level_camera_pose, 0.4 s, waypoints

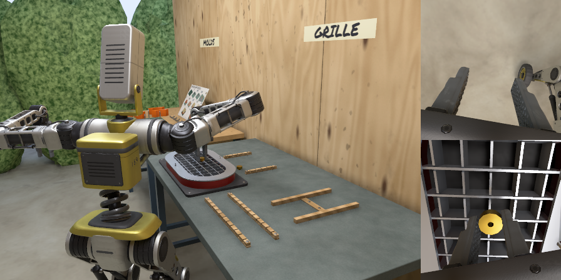R -58 480 1429, 1 100 0, -80 0 -60, 27. L -805 458 1497, 0 100 0, 98 0 -22, 54. Base. Camera 569, -1 27 96, 100 4 0
R485620607501600500420500440027 L299615624500600500598500478054 B500500500

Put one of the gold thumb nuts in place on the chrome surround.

R461620609500600500420500440000
